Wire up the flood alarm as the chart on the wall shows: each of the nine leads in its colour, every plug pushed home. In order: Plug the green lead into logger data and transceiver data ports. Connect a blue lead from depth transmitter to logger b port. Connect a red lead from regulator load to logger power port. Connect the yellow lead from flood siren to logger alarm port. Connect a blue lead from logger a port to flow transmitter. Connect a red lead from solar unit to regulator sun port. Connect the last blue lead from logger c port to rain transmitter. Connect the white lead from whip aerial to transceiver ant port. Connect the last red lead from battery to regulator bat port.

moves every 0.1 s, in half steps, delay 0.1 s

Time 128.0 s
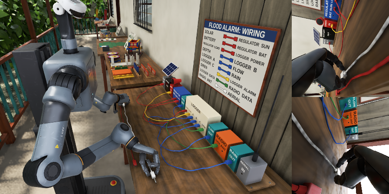C527 R505666396518574435598482507009t515528623i525564625m506544575r487541567e420616355 L457666552480572566413518454010t515471623i525435625m506456575r487460567e369621553

Ri500494500 L499506503500500500500i500506499
Rt501504500i499494500 Lt501496500i499507499
Rt501504500i499493499 Lt501496500
Rt501502499i500494498 L498506501t501496500
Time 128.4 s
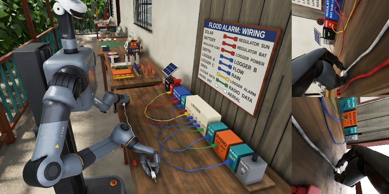C527 R505666396519574435598482507004t516532624i525561626m506544575r487541567e420616355 L457666552481572566413519454004t516467623i525437626m506456575r487460567e369620554

Rt501507498i499490496m500500498r500500498 Lt501498499i500505498
Rt502512496i499485494m500500497r500500497 Lt501494498i499510497m500500498r500500498
Lt502489496i499514495m500500497r500500497
R497506499501500502500t502512496i499485494m500500497r500500497 Li499515495
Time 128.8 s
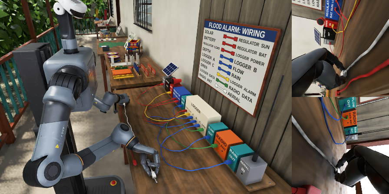C527 R505666396519574435598481507002t516534623i525560625m506544573r487541564e420616355 L457666552481572566413519454002t516466623i525438625m506456574r487460566e369621554

R496504500t502511497m500500497r500500497 L497504499t502490497m500500497r500500497
R496492502m500500497e505496496 L498492496m500500497r500500497
R496478506t503511497m500500497r500500497e506496495 L499478494m500500497
R497466508t503510497i499488496m500500497e505496498 L501466493t502492498i499512496m500500497r500500497
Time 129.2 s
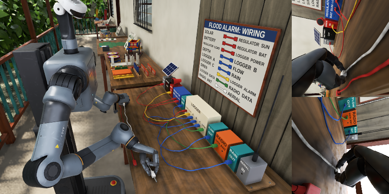C527 R505665396519574435598482507001t515534623i525559625m506544569r487541561e420616354 L457665551480572566413519454001t515465623i525439625m506456570r487460562e369621554

R497466508t503506499i499492498m500500497r500501497 L500466491t502495499i499508498m500500497
R498480505t503505499i499494498m500500497 L502478495t502496499i499506498m500500497r500499497
Rr500501499 Lm500500497
R501498502 L500500500m500500499r500499499
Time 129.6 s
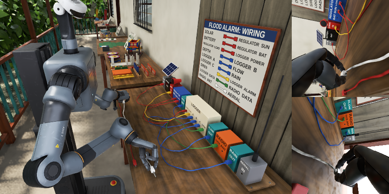C527 R504659398518574435598482507003t515533623i525559625m506544565r487542558e420615354 L458659550480572566413518454002t515466623i525440625m506456566r487459559e369621553

Rm500500501 Lr500499500
R500500500 B501500500
B510500500
B525500501
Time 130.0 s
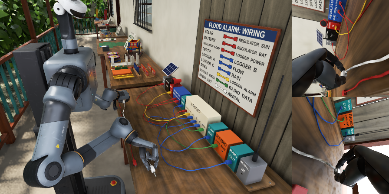C527 R504659398518574435598482507003t516533623i525559625m506544566r487542558e421615354 L458659550480572566413518454003t516467623i525440625m506456566r487458558e369621553

B538500501
B542500500
B537500500
B523500500
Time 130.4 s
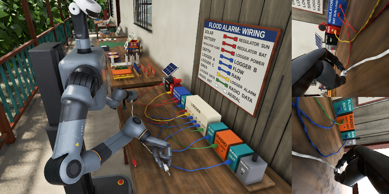C527 R521660400518574435598482508003t516533623i525559625m506544566r487542558e435615356 L474659552480572566413518454003t516467623i525440625m506456566r487458558e383621555

hold
hold
hold
hold
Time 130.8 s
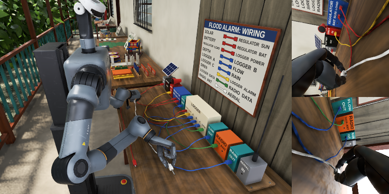C527 R524659400519574435598482507003t516533623i525559625m506544566r487542558e441615357 L477659552480572566413519454003t516467623i525440625m506456566r487458558e389621555

hold
hold
hold
hold
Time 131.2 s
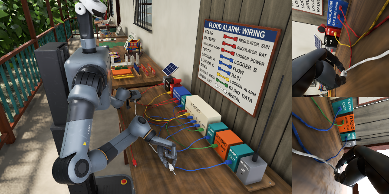C527 R524659400518574435598482508003t516533623i525559625m506544566r487542558e441615357 L477659553480572566413518454003t516467623i525440625m506456566r487458558e389621555

hold
hold
R511498495500490500500t502507498i499492498 L514500483500508500500t502493498i500507498
R520496491500482500500t502508498m500501499 L528498464500516500500t502492498m500500499
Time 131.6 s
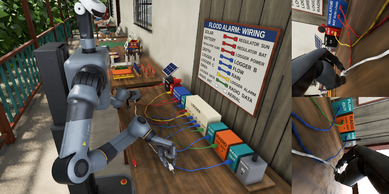C527 R525659400519574436598482509003t516533623i525559625m506544566r487542558e441615357 L477659552480572566413518454003t516467623i525440625m506456566r487458558e389621555

R526496489500478500500i499491497m500501498r500501499 L541496444500524500500i500508498r500499499
R530498489500474500500 L550496431500532500500m500499498
R532498488500474500500t502508498 L558498424500536500500i499508497
R531496486500474500500 L563498419498538501500t502491497i499510496r500500499e555532495
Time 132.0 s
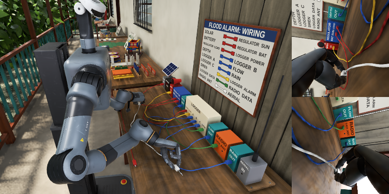C527 R531658398530574440595482526003t516533623i525559625m506545564r486543557e442607351 L488659540494572569406518473002t516466623i525440625m506455564r486457557e395626554

R529494487502474499500r500500499 L562496418498538501500t502489497i499512496e559530495
R529496487502474499500t502511497i499490497 L562496418499538498500t502487496i499513495
R531496486500474500500t502510497i499491497m500500499 L564496417499538498500t503485495i499515494
R531496486500474500500t502509497i499492497 L563496419498538501500t504484494i499516493
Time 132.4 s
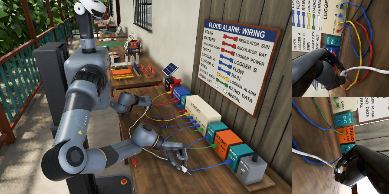C527 R538658396541574447588482544003t515533623i525559625m506545564r486543556e443596346 L503658522513572568402518500002t515466623i525440625m506455564r486457557e408633552

R530494489502474499500t503508498 L563496419498540501500t505483494i499517493
R529494487500474500500t503509498i499490497e514450487 L563496419497540499500
R531494486500472500500t503508498i499491497 L563496419497540499500
R534494487502474499500 L563498421498538501500e567510492
